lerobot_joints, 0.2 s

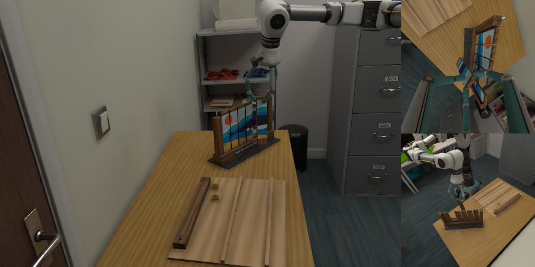R joints 74 85 -64 93 -106 92 -99, 483 -577 230, 10 -23 -97, 25 -94 25, 29, tips 0 -14 196, 23 7 198, -24 7 198. Torso joints 317. Base. Camera 679 574 595, 3 -92 -38, -100 0 -8
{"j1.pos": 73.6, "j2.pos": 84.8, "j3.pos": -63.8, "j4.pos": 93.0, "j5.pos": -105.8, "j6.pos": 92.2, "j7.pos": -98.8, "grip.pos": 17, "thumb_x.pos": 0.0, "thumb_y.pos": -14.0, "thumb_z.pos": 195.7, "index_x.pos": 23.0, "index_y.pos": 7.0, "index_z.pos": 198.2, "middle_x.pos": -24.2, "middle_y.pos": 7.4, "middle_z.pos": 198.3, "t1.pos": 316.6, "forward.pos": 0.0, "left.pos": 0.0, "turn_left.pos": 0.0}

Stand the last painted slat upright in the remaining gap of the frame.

{"j1.pos": 71.0, "j2.pos": 93.8, "j3.pos": -65.1, "j4.pos": 98.2, "j5.pos": -106.5, "j6.pos": 81.3, "j7.pos": -117.4, "grip.pos": 8, "thumb_x.pos": 0.0, "thumb_y.pos": -13.8, "thumb_z.pos": 195.6, "index_x.pos": 5.8, "index_y.pos": 3.7, "index_z.pos": 193.5, "middle_x.pos": -7.3, "middle_y.pos": 3.8, "middle_z.pos": 193.8, "t1.pos": 316.6, "forward.pos": 0.1, "left.pos": -0.1, "turn_left.pos": 0.0}
